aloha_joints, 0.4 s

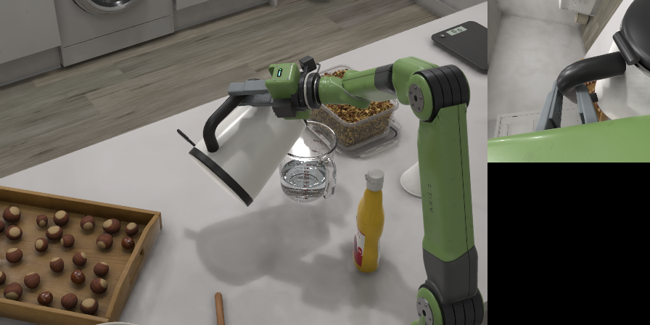R joints 20 17 110 -63 -60 -41, 526 0 313, 82 51 -25, 0 -44 -90, 22. Camera -441 752 1141, 61 -49 -63, -63 -78 -1
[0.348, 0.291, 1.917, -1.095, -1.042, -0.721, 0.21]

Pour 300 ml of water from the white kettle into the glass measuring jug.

[0.197, 0.231, 1.985, -1.146, -0.750, -0.996, 0.00]
